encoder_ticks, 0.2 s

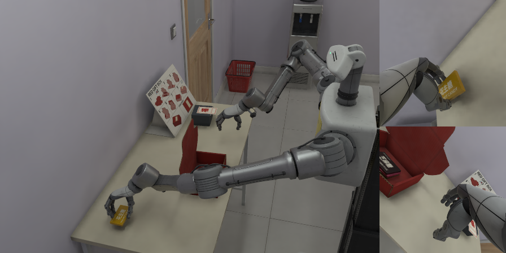R joints 60 83 -96 129 13 -49 81, 559 -332 987, 11 -15 -98, 96 25 7, 76, tips 11 5 134, 25 97 135, 7 96 135, -11 97 131. L joints 71 32 -99 50 43 -48 69, 867 311 905, 2 34 -94, -99 -15 -8, 51, tips 12 -13 134, 25 -80 136, 6 -80 134, -11 -75 131. Torso joints 824. Base. Camera 162 1231 2064, 31 -78 -55, -94 -34 -5
2731,2997,954,3521,2193,1494,2973,76,11,5,134,25,97,135,7,96,135,-11,97,131,2851,2417,923,2619,2539,1503,2839,51,12,-13,134,25,-80,136,6,-80,134,-11,-75,131,824,0,0,2048

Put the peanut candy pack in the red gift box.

2730,2997,954,3520,2192,1495,2974,76,11,4,134,25,97,135,7,96,135,-11,98,131,2900,2414,793,2630,2611,1546,2896,36,12,-34,131,23,-63,132,6,-77,133,-11,-75,131,825,0,0,2048
